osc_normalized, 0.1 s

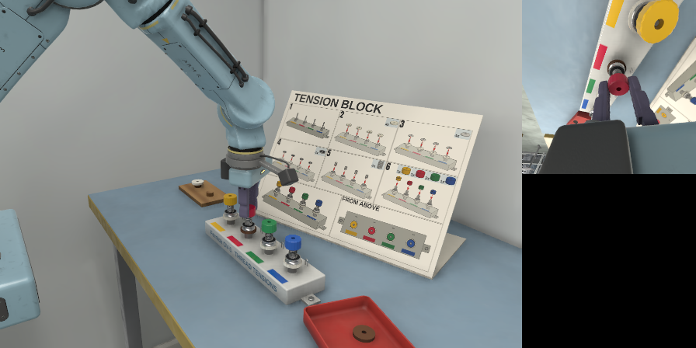R 537 -174 93, -1 0 -100, 84 55 0, 25. Camera 161 -805 427, 51 79 -34, 84 -54 0

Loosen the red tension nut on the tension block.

[-0.005, -0.003, 0.000, -0.009, 0.009, 0.037, -0.01]
